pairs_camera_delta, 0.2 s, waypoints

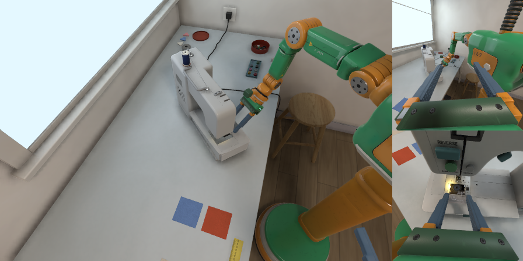R 147 -21 875, -57 70 44, -45 -71 55, 43. L 294 155 312, 6 -76 65, 97 -12 -22, 80. Camera 810, -5 -58 -81

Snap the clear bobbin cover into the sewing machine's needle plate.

R: position x=+0 y=+0 z=+0 rotation rx=-0.1 ry=+0.0 rz=+0.1 grip=-4 | L: position x=+0 y=+0 z=+0 rotation rx=+0.0 ry=-0.1 rz=+0.0
